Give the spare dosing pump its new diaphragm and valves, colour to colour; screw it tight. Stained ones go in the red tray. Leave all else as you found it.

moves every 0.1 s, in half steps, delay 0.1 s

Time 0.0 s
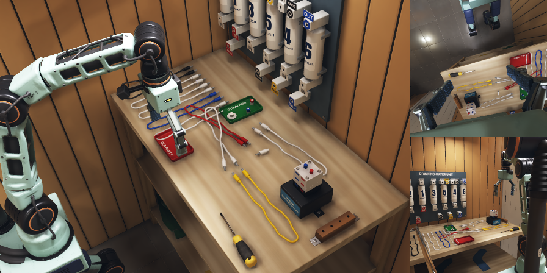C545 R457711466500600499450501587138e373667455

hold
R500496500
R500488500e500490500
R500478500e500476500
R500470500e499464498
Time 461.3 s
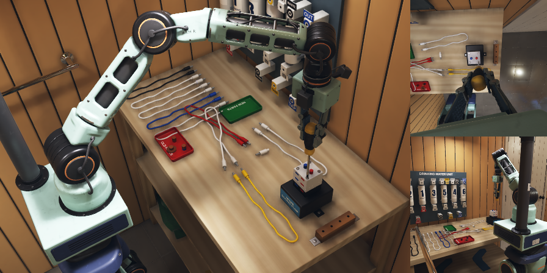C545 R547720468500600500569500428028e460642476

R501484502500454500500
R499492498500412500500
R500498500502394499500
R500500500502390499500
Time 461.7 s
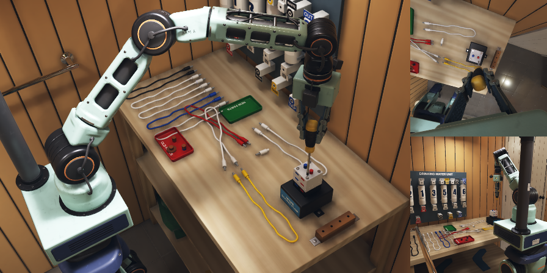C545 R547718469500600500597500474028e459640473

R500500500500388500500
R500500500500390500500
R500498500502390499500
R500498500502388499500e498494486
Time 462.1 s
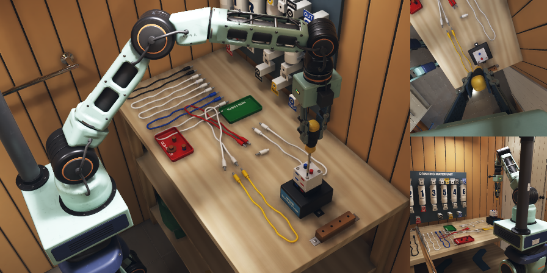C545 R547718469500600500589500545028e460639469

R500500500499388498500
R500502500500392500500
R500500500500390500500
R499498498500388500500
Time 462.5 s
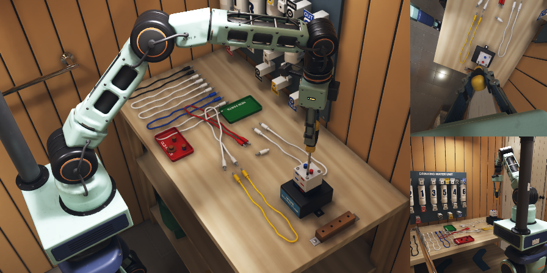C545 R547718469500600500515500599028e460637464

R500498500500390500500
R500498500502390499500
R500500500502390499500
R500500500500388500500
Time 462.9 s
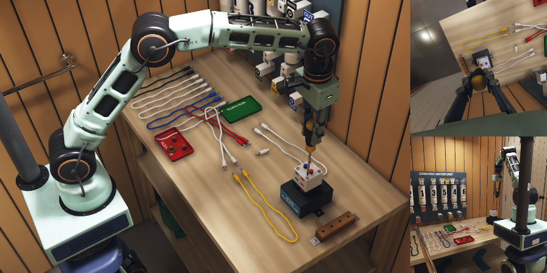C545 R547718468500600500437500578028e460636459

R500500500500388500500
R500500500500390500500
R499500498501390497500
R500502500502390499500
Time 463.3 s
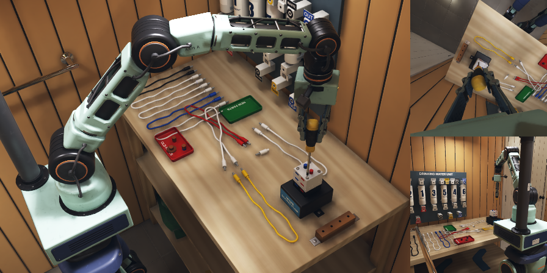C545 R547718468500600500400500505028e460636455

R498502501500390500500
R500504500500396500500
R500510500500438500500
R500516500500486500500
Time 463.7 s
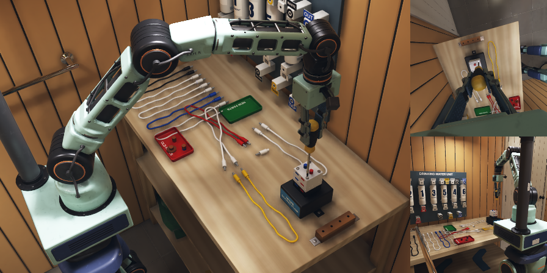C545 R547719468500600500420500440028e461637451

R500512500500544500500
R500508500500588500500
R500506500500606500500
R501506502498610501500
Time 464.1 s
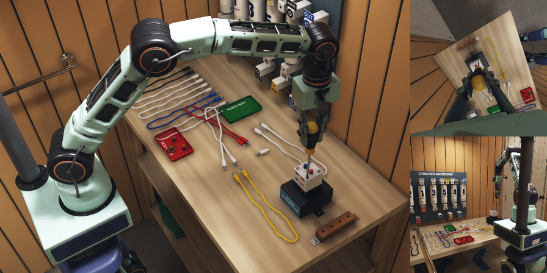C545 R547720468500600500401500489028e461636454

R501506502498612501500
R500506500500614500500
R500506500500612500500
R503506501500612500500
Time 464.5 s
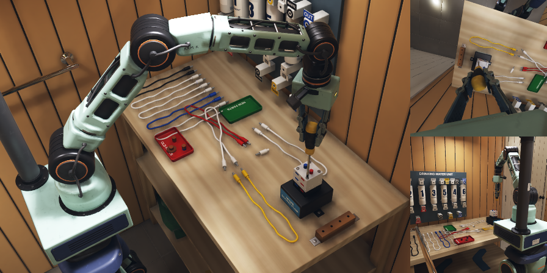C545 R547720468500600500419500558028e460636457

R503506501499612503500
R501506502500614500500e499506529
R500506500500614500500
R501506502500612500500
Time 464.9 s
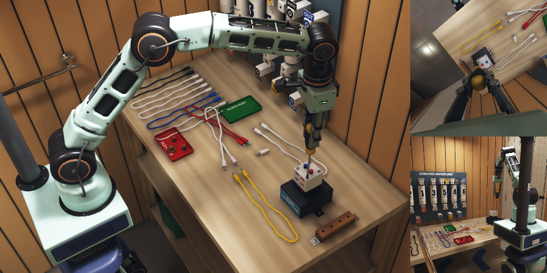C545 R547720468500600500500500600028e460637463

R501506502498610501500
R501506502498612501500
R500506500500612500500
R500506500500614500500
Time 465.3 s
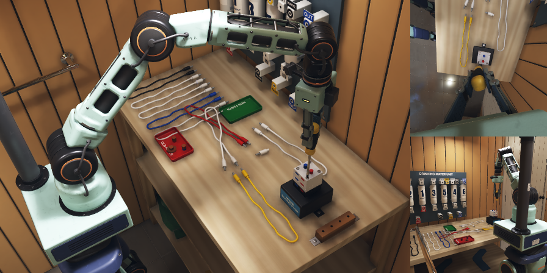C545 R547720468500600500573500568028e459638468

R501506502501614502500
R501506502499614503500
R501506502498612501500
R501506502500612500500
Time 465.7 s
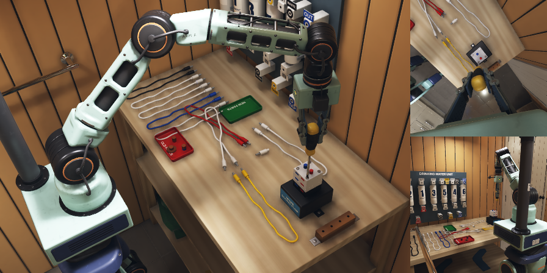C545 R547720468500600500600500490028e460640472

R501506502500612500500e503514531
R501506502500606500500
R502506504498564501500
R501506502500524500500
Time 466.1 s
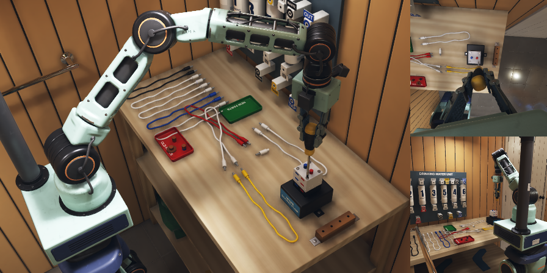C545 R547720468500600500571500430028e460643477

hold
hold
R501482502
R507462506500498500500
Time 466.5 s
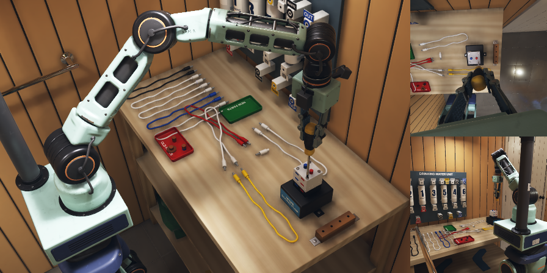C545 R547719468500600500569500428028e459642477

R536464521500484500500
R562486536500466500500
R550504528500434500500
R519504509500406500500
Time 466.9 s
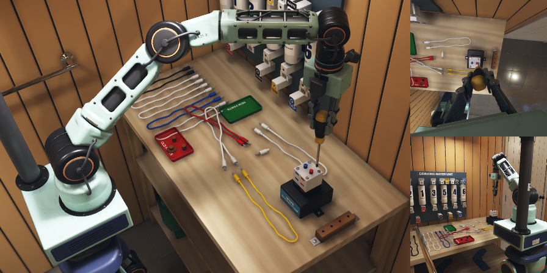C545 R555715474500600500582500443028e466648475

R499498498501396497500
R498500501501394497500
R501504502500394500500
R500504500500394500500
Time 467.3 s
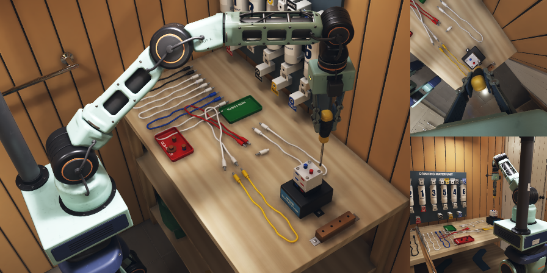C545 R556716474500600500596500527028e468648471

R499502498500394500500
R498502501500392500500
R501502502500392500500
R500504500500394500500
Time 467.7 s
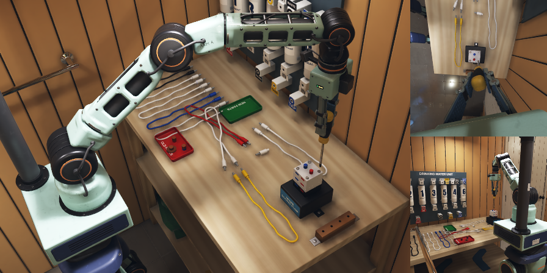C545 R556716474500600500547500588028e468647468

R500502500500392500500
R500502500500394500500e500498491
R500502500500396500500
R498504501500394500500
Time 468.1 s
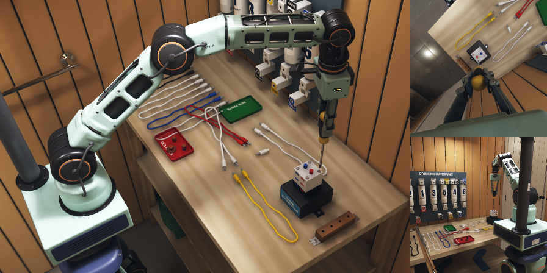C545 R556717474500600500468500595028e468646465

R499504498500394500500
R499502498500392500500
R500502500500394500500
R500502500500392500500
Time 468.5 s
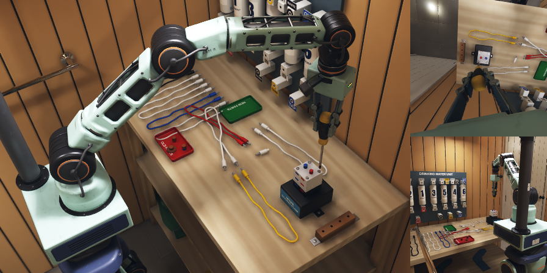C545 R556718474500600500409500542028e469646461

R500504500500392500500
R500504500502394499500
R498502501502396499500
R499504498500400500500
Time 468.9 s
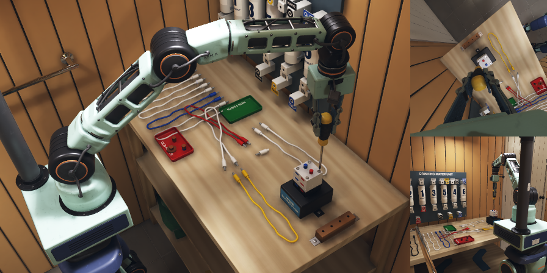C545 R556719474500600500407500464028e469645457

R500512500500436500500
R500518500500486500500
R500512500500540500500
R500510500500582500500
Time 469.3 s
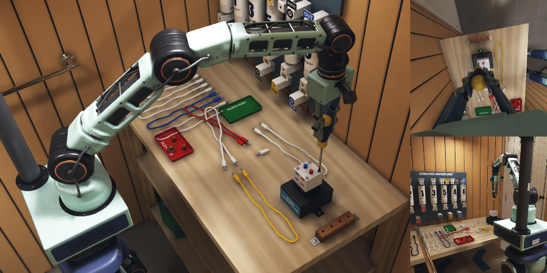C545 R556720474500600500413501450028e469645457

R501510502498602501500
R501510502498606501500
R500508500501606502500e498504525
R502508499501606502500e500506524
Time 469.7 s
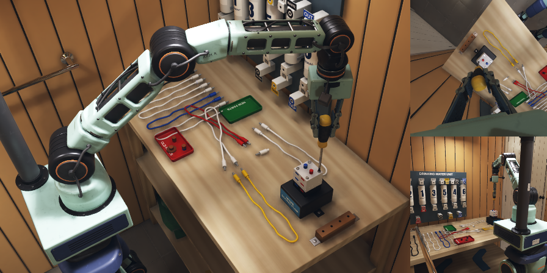C545 R556721474500600501403500523028e469646461

R501508502498606501500
R501508502498604501500
R500508500500606500500
R500508500501606502500
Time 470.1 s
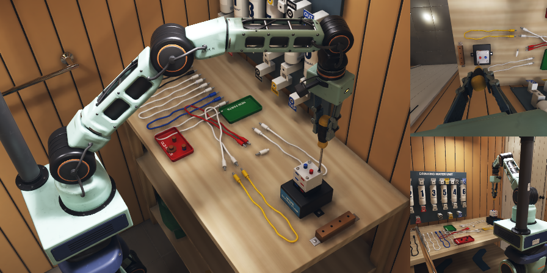C545 R556721474501600500448500585028e468646464

R501508502501604502500
R501508502499604503500
R501508502500606500500
R501508502500600500500
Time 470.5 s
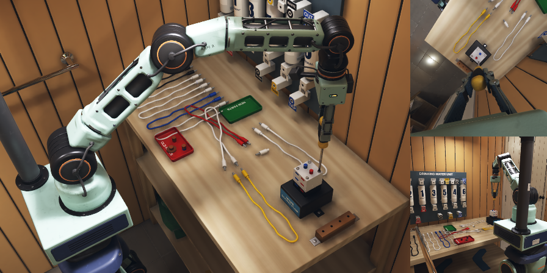C545 R556721474500600500522500598028e468647468

R501508502500564500500
hold
hold
hold
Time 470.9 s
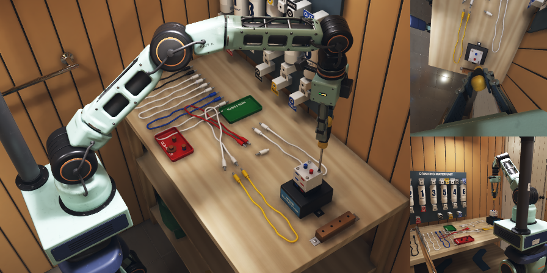C545 R556721474500600500546500589028e468647469

R502508499501546502500
R502508499501588502500
R501508502500604500500
R501508502500598500500
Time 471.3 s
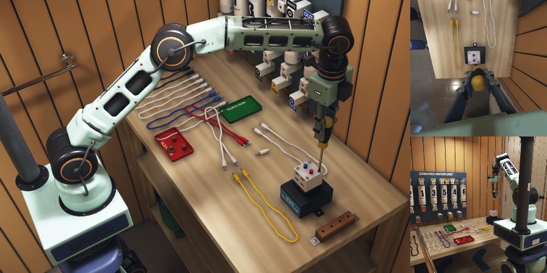C545 R556721474500600500577500564028e468648470

R501508502500566500500
hold
hold
hold
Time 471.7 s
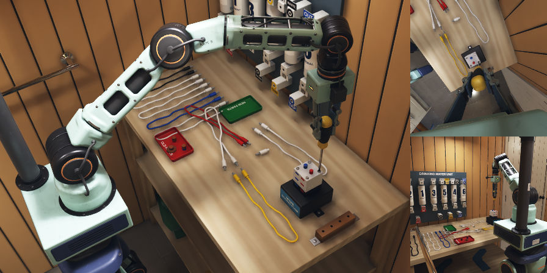C545 R556721474500600500594500534028e468649472

R501504502500496500500
R501498502500486500500
R500480500500488500500
R496462502502492499500
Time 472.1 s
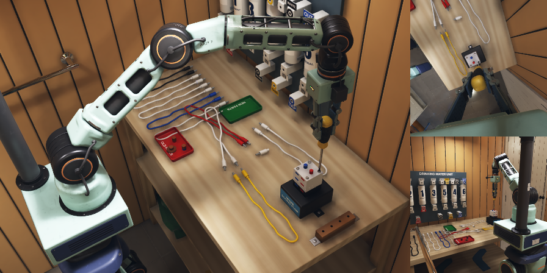C545 R556719474500600500592500540028e468648471

R473468508502484499500
R447490513500470500500
R436498517498464501500e440448518
R439498516498460501500e446456511
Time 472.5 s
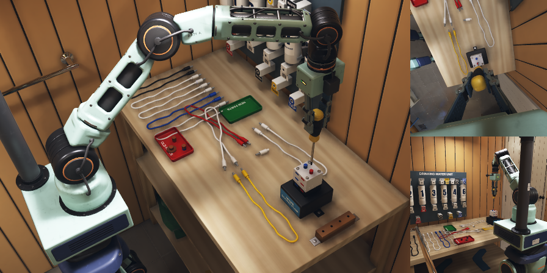C545 R546715476501600500582500557028e458639473

R463502510500436500500e468472497
R486504504501412502500
R502504499501402502500
R503502501500400500500
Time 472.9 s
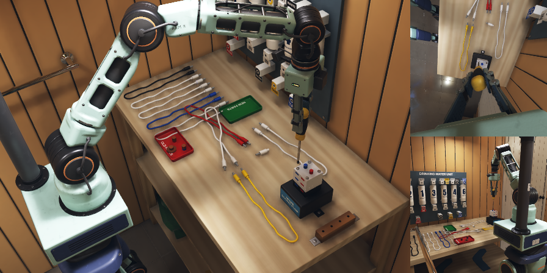C545 R541716478500600500545500590028e454635472

R500500500500398500500
R498502501500398500500
R500504500502398499500
R500504500502396499500
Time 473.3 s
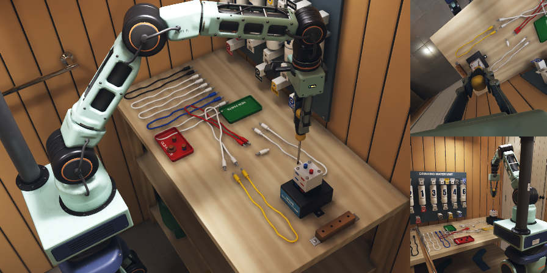C545 R542716478500600500470500595028e455635467

R500502500500398500500
R500502500499400498500
R500504500499398498500
R497504499500396500500
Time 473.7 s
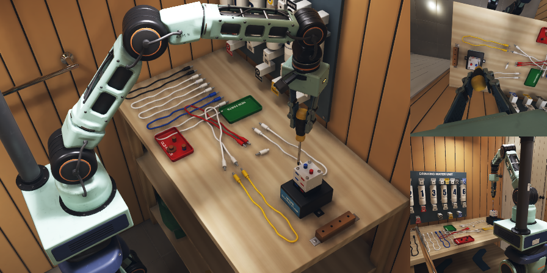C545 R542717478500600500412500547028e456634463

R498502501500396500500
R500502500500400500500
R500502500500398500500
R500506500500404500500
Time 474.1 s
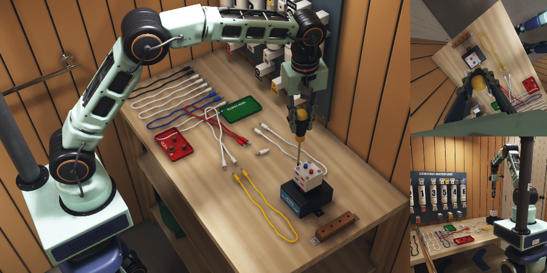C545 R541718478500600500407500462028e457633458

R500516500502440499500
R499522498500486500500
R500516500500540500500
R500510500500582500500
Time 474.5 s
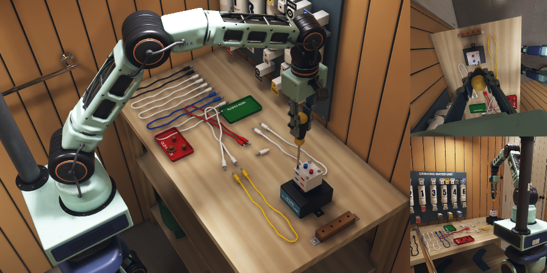C545 R541720478500600500414500450028e457634457

R501508502500602500500
R501508502501604502500e497502528
R501508502501606502500
R499508503498604501500
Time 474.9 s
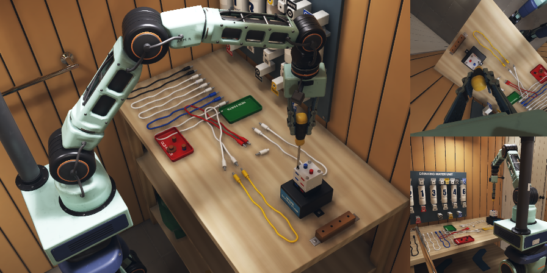C545 R541720477500600500403500524028e456634462

R499508503500606500500
R500508500501608502500
R501508502501608502500
R501508502501608502500
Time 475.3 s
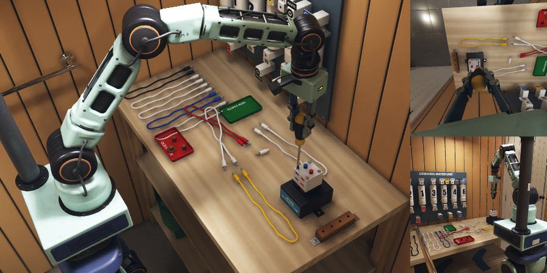C545 R541720477500600500447500585028e455634466

R499508503500608500500
R501508502500608500500
R501508502501610502500
R501508502501602502500
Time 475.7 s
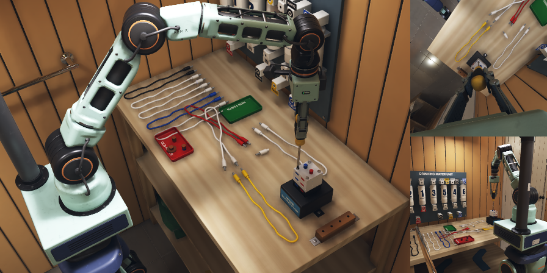C545 R541720477500600500520500598028e455635470

R501508502500566500500
R501508502502530499500
hold
hold
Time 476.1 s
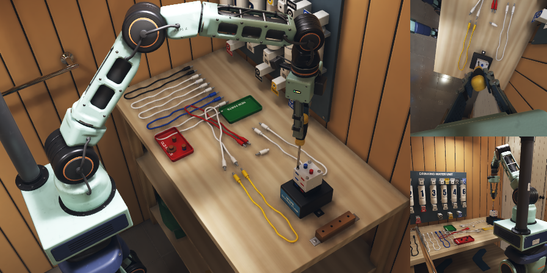C545 R541720477500600500545500589028e455636471

R501506502500498500500
R501498502500488500500
R500480500502488499500
R506462504502492499500
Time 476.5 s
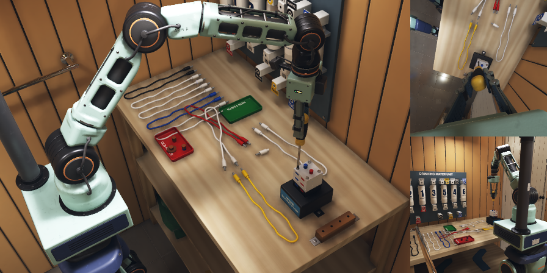C545 R542719478500600500539500592028e455635471

R535468520500484500500
R562490536500466500500
R550506528500434500500
R517506510500406500500
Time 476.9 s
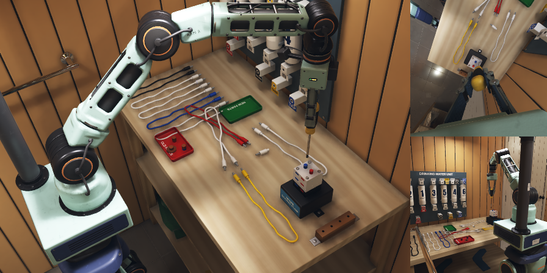C545 R551716483499600500512500599028e463643471

R500498500501392497500
R500500500502392499500
R501504502500390500500
R500506500500392500500e500498491
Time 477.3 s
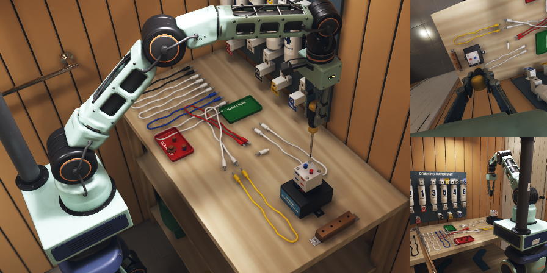C545 R551716483500600500435500576028e464642467

R497502499500392500500
R498502501500390500500
R500504500500392500500
R499504498500392500500
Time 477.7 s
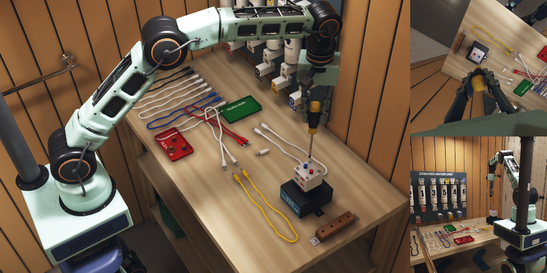C545 R550717483500600500400500504028e465642464

R499502498502392499500
R500502500502398499500
R500506500500436500500
R498512501500478500500
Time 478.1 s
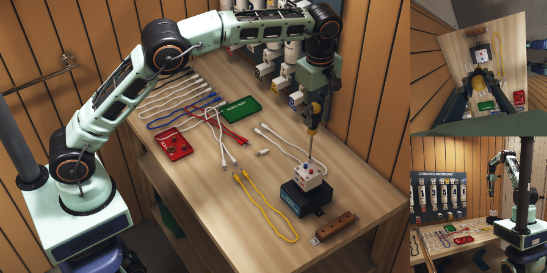C545 R550717483500600500418500442028e465642461

R498518501
R500520500500508500500
R502514499500544500500
R500510500500582500500
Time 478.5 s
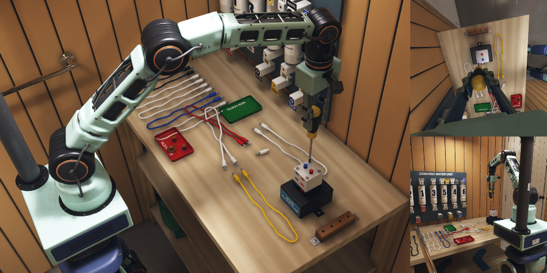C545 R550721483500600500413500451028e465642461

R501508502500600500500
R501508502498604501500
R501508502499606503500
R500508500501604502500
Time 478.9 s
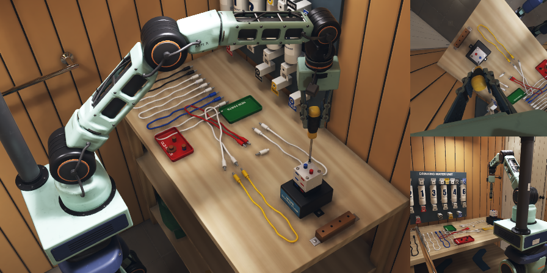C545 R550721483500600500403500524028e465642465

R498508501500604500500
R499508503500604500500
R501508502499604503500
R501508502501602502500e501510526
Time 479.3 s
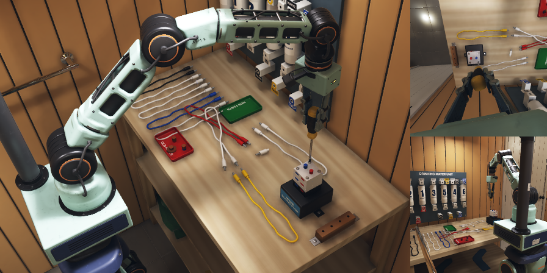C545 R550721483500600500448500586028e464642468

R500508500501602502500
R499508503500606500500
R499508503501608502500
R501508502501598502500
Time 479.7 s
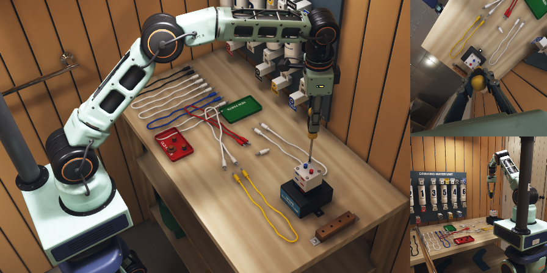C545 R550721483501600500521500598028e463643473

R501508502501564502500
R501508502500526500500
hold
R501508502
